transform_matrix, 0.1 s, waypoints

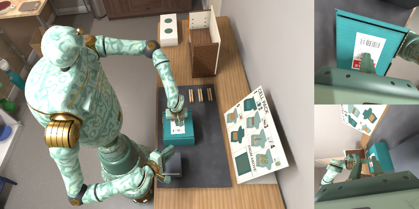R 418 -200 207, 61 72 -35, -1 -43 -90, 30. L 450 2 112, 0 -1 -100, -100 -1 0, 0. Base. Camera 471 -601 1158, -11 57 -81, 99 2 -12
right matrix: 0.795 -0.014 0.607 0.418 -0.553 -0.427 0.715 -0.200 0.249 -0.904 -0.347 0.207; gripper: 0.030
left matrix: 0.012 -1.000 0.005 0.450 -1.000 -0.012 -0.011 0.002 0.011 -0.005 -1.000 0.112; gripper: 0.000
base: 0.000 0.000 0.000

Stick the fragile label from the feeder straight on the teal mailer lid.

right matrix: 0.796 -0.014 0.605 0.418 -0.554 -0.420 0.719 -0.200 0.244 -0.907 -0.342 0.207
left matrix: 0.003 -1.000 0.012 0.449 -1.000 -0.003 -0.013 0.001 0.013 -0.012 -1.000 0.106
